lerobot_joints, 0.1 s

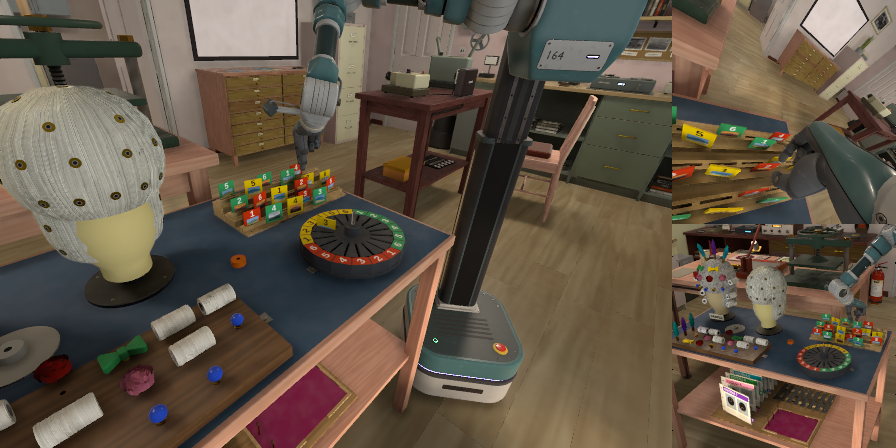R joints 52 103 -97 104 -108 87 -15, 135 -584 125, -9 -5 -99, -91 -40 10, 6, tips 15 31 125, 16 61 125, 7 43 72, -10 40 66, -21 39 59. Torso joints 739. Base. Camera 943 -396 414, -86 -9 -50, -13 99 4
{"j1.pos": 52.4, "j2.pos": 103.3, "j3.pos": -96.7, "j4.pos": 104.4, "j5.pos": -108.1, "j6.pos": 86.7, "j7.pos": -14.9, "grip.pos": 6, "thumb_x.pos": 15.2, "thumb_y.pos": 31.4, "thumb_z.pos": 124.7, "index_x.pos": 15.8, "index_y.pos": 61.4, "index_z.pos": 125.3, "middle_x.pos": 6.6, "middle_y.pos": 43.2, "middle_z.pos": 71.9, "ring_x.pos": -9.7, "ring_y.pos": 40.2, "ring_z.pos": 65.6, "little_x.pos": -21.0, "little_y.pos": 39.2, "little_z.pos": 59.4, "t1.pos": 739.4, "forward.pos": 0.0, "left.pos": 0.0, "turn_left.pos": 0.0}

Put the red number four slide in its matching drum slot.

{"j1.pos": 52.3, "j2.pos": 110.8, "j3.pos": -104.7, "j4.pos": 108.8, "j5.pos": -120.5, "j6.pos": 75.7, "j7.pos": -23.1, "grip.pos": 6, "thumb_x.pos": 15.3, "thumb_y.pos": 31.4, "thumb_z.pos": 124.8, "index_x.pos": 15.6, "index_y.pos": 60.5, "index_z.pos": 125.3, "middle_x.pos": 6.6, "middle_y.pos": 43.2, "middle_z.pos": 73.9, "ring_x.pos": -9.7, "ring_y.pos": 40.1, "ring_z.pos": 65.1, "little_x.pos": -20.7, "little_y.pos": 39.1, "little_z.pos": 59.4, "t1.pos": 744.4, "forward.pos": -0.1, "left.pos": -0.1, "turn_left.pos": 0.0}
